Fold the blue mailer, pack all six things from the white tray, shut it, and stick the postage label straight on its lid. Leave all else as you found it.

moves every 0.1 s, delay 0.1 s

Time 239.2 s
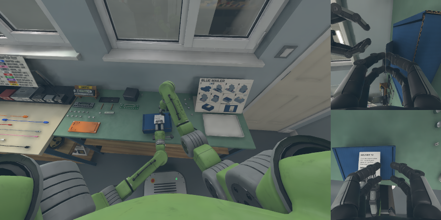C556 R502673363500600504600500507020t518482647i518518646m482518647r482482646e532623291 L491684347494518598501598482000t519506646i518493646m482494647r482506646e443644236

R472519504498500501500 L500506496491500499500
R483523501499500501500 L501504497489500499500
R493523498 L501504498488500499500
R499519498 L501502499488500499500
R501517497 L501502499489500500500
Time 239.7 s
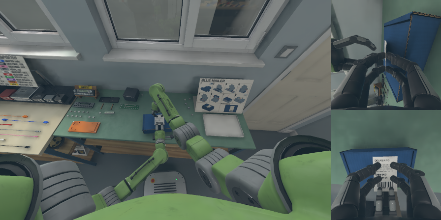C556 R490683366501600499600500507020t518482647i518518646m482518647r482482646e525620297 L491688345494534594503594466000t519506646i518493646m482494647r482506646e442643235

R501515497 L501502499490500500500
R501512498 L501501500492500499500
R501510498 L500500500494500499500
R500508499
R500507499
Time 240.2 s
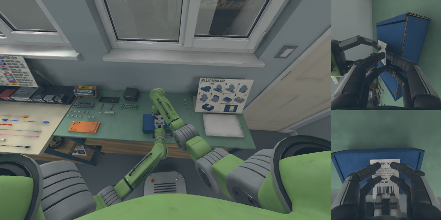C556 R490690365500600500600500507020t518482647i518518646m482518647r482482646e525622296 L491689345494549587503587451000t519506646i518493646m482494647r482506646e443642236

R501506499
R501507498 L501499499
R501509498
R501510498r500500501
R501510498
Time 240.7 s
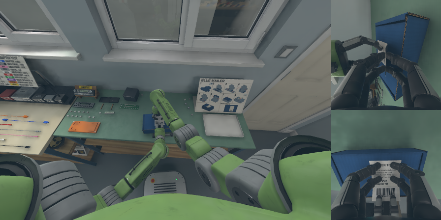C556 R490692365500600500600500507019t518482647i518518646m482518646r482482646e525622297 L491690346494550587503587450000t519506646i518493646m482494647r482507646e444642237

hold
hold
Ri500500501r500499501 L500497500t500498499i500502499m500503499r500497499
R502510498t501499500 L500497500499500500500t500501500i500501500m500501500r500500501
Rt501498500r500498501 L500496501497500500500i500499500m500499500r500501500
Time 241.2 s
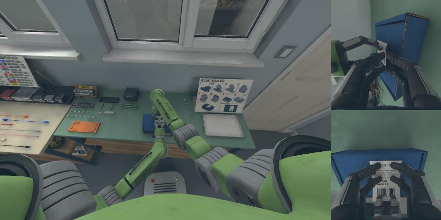C556 R489692366500600501600500507019t518483646i518518646m482518646r482483646e525622298 L491690346494550587503587450000t519507646i518493646m482493647r482507646e444642237

Rm500501501 L500496502494500499500t500501499i500498500m500498500r500501499
Rr500498501 L500496503489500499500t500501499i500496500m500497500r500502499
Rt500499501 L500498502485500499500t500501499i500496500m500496500r500502499
L500499502484500499500t500505500i500494500m500493500r500506499
Ri500501501 L500501501485500499500t500506500i500495500r500506499
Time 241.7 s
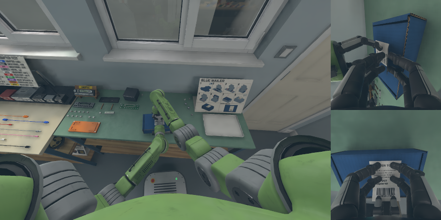C556 R490692366500600501600500507019t519482646i518517646m482517646r482482646e525623298 L491689347495562579504579439005t519511646i518490646m482491647r482511647e446641239

Rm500502501 L500501501487500499500r500505500
Rt499498501i500502501 L500501500489500499500t500503500r500503500
Ri500502502 L501501497493499499500
L501501495495499500500i500501500m500503499r500500499
Rr500497501 L501500493496500500500t500495498i500506498m500508497r500494498
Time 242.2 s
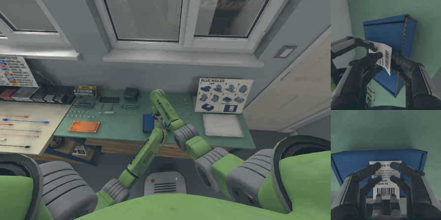C556 R490692366500600501600500507019t518482646i518517646m482517646r482483646e525623297 L491690347496576564505565424016t519517647i518485646m482485647r482517647e450639243

Rm500502502 L501499492496500500500i500507497r500494497
Rt500498502 L501498491496499500500i500505498
Rm500503502r500497502 L501498491496499500500t500502502i500495502m500494502r500503501
Ri500503502 L500498495
Rt501497501i500503502m500503501 Lt500502501
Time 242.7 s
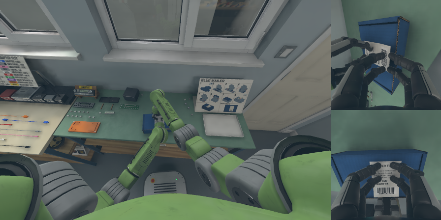C556 R489692366500600502600500507018t518483647i518517647m482517647r482481647e525623298 L491690344496580559505559420007t519513645i518490645m482491645r482511645e450639243

Rr500498501
Ri500503502
hold
Rt500497501i500504502r500499501
Rr500499500
Rm500504501 L500501502
Rm500504500
Rr500499500
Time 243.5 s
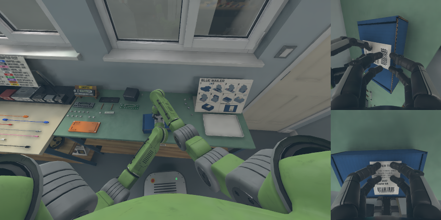C556 R490692366500600502600500507019t519482647i518517647m482517647r482481647e525623298 L491690343496581559506559419014t519515646i518485647m482485647r482515647e450639244

hold
Rt500497500i500505501
Rm500501500 L500498502503500500500
Ri500505502 L500493506509500500500
Rt500497501i500505502m500500501r500500501 L500492510510500501500
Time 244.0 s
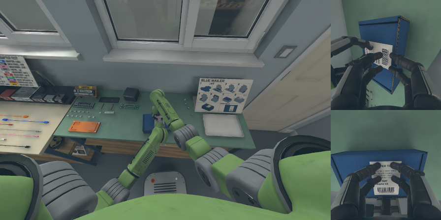C556 R489692366500600502600500507019t519482646i518517646m482520646r482481646e525623297 L491689344496579561506561421014t519515646i518485647m482485647r482515647e450639243

Rt500501500i500498500m500497499r500504499 L499496513
Rt500506498i500492498m500490497r500510497 L499502513502500500500
Rt500510497i500486495m500485495r500515494 L499506509
L500507505
Rt500506499i500493498m500494498r500505498 L501507502
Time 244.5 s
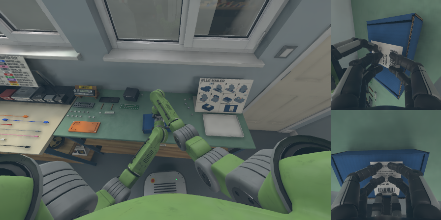C556 R489693366499600502600501507005t519487644i518508643m482509643r482492643e525623297 L491689349495574567505567426014t519515646i518485647m482485647r482515647e451639244

Rt500492504i500512504m500510504r500488505 L501507500
Rt500489505i500513505 L501507499
Rt500488505 L501505499
Rt499488504i500508503m500507502r500493502 L501504500t500502501
Rt499488504i500508503m500506502r500494502 Lr500504501
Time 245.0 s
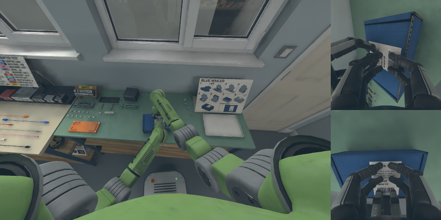C556 R490693366499600502600501507010t519487645i518513645m482515645r482486645e525623297 L491692350495574567505567426012t519513645i518485647m482485647r482512646e451640245

Rt499488504i500509503m500506502r500494502 Lt500504502r500505501
Rt500488504m500506502r500494502
R502502497t500482503i500515502m500511502r500489501 L499498500t500511502i500495500m500494500r500512501
R504491498t500481503i500516502m500511502r500489501 L498489500t500515502i500492500m500492500r500516501
R516479500500499500500t500484502i500514502r500494501 L488483498504499500500t500515502r500516501
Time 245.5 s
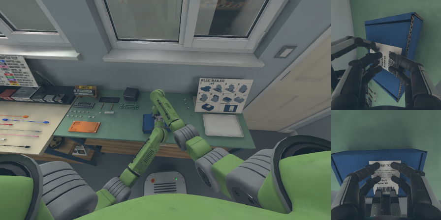C556 R490692366499600501600500507030t518476648i518522647m482523647r482477647e525623297 L490690350495574567505567426018t518517646i518483647m482483647r482517646e451640244

R535469503504499500500t500499500i500502500m500500499r500501500 L473483495510499501500t500509500m500496500r500507500
R551467502506500500500t500509498i500495499m500497499 L460485492515500502500t500499499r500499500
R559465502507500500500t500510498i500493499m500496499r500503499 L453486490517500502500t500495499r500495500
R557469503506500500500t500507498 L455488491517500502500
R548475504505500500500 L462492494514500501500
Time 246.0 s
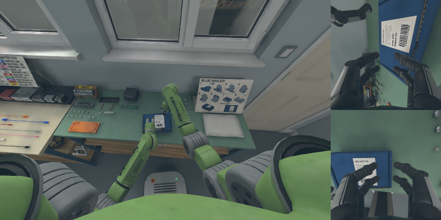C556 R511677367499599510600501507034t518475647i518525647m482524647r482476647e535625289 L473682348494559580504580441032t518525647i518477647m482477647r482525647e444639231

R532484504503500499500 L475495497510500501500t500499500
R515493502 L488498499
R504498500
R500499499500500500500 L499499500
hold
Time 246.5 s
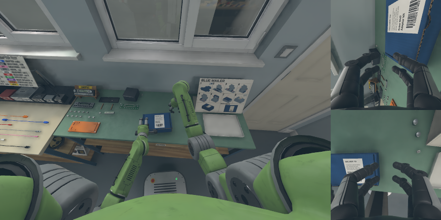C556 R522671368499599514600500507031t518477646i518524647m482523647r482477647e541625286 L465681347494550586504587450030t518523647i518477647m482477647r482523647e442637221

hold
R510496495t500494501i500506500m500506500r500494500 L494495500504500500500t500505500i500494500m500494500r500505500
R520492491t500488501i500511500m500512500r500488500 L487489504509500501500t500511500i500489500m500489500r500511500
R529487488500501500500t500486500i500513500m500514500r500486500e510504490 L481485506513500501500t500514500i500486500m500486500r500514500e503499495
R533485486 L479482507514501501500e509501492
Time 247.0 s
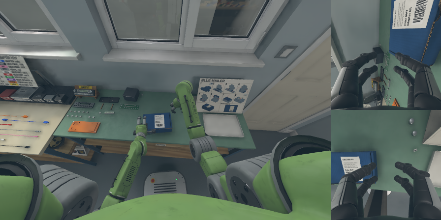C556 R527669366498599514600500507046t518468647i518531647m482531647r482469647e542626285 L461677348494543590503590457045t518531647i518470647m482470647r482530647e443637219

R531486487r500495500 L480483506513501501500
R525489489t500499500 L483485505512500501500
R514493494 L490492503507500501500
R505498498
L499499500501500500500
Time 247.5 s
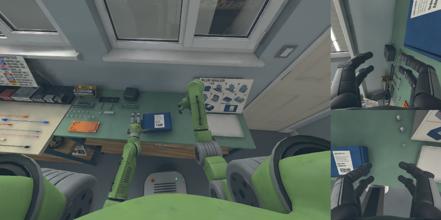C556 R539663362498599514600501507059t518462647i518537647m482538647r482462647e546626280 L453670352494526596501597474060t518538647i518463647m482463647r482538647e447637216

R500500499
hold
hold
hold
hold
hold
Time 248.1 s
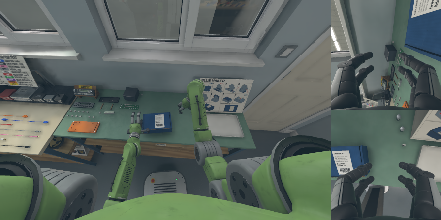C556 R539663362499599514600500507059t518462647i518537647m482538647r482462647e547626280 L453670351494526596502597474060t518538647i518462647m482463647r482538647e447638216

hold
hold
hold
hold
hold
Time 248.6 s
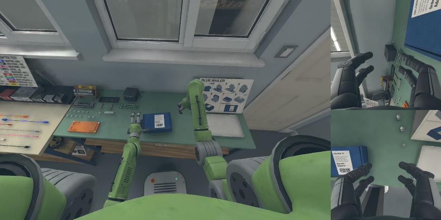C556 R539663362499599514600500507059t518462647i518537647m482538647r482462647e547626280 L453670351494526596502597474060t518538647i518462647m482463647r482538647e447638216

hold
